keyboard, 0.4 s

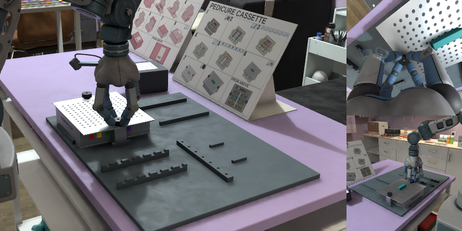R -124 462 1073, 1 100 0, 71 -1 70, 21, tips 0 -21 156, 20 0 157, 0 19 157, -20 0 158. Base. Camera 544, 1 39 92, 100 -2 0

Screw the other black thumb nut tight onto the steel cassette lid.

> z8 thumb 0 -9 2 index 13 0 4 middle 0 13 4 ring -12 0 4
